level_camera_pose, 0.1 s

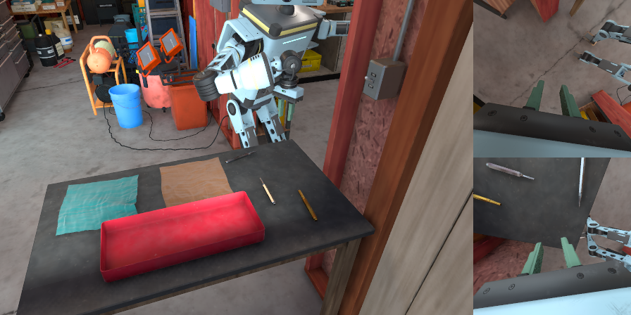R 187 568 1113, 0 100 0, -69 0 73, 36. L 578 556 1554, 0 100 0, -86 1 51, 32. Base. Camera 782, 0 57 82, 100 0 0
R547642528500600500431500573036 L645639639500600500414501551032 B500500500

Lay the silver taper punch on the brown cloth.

B499488494
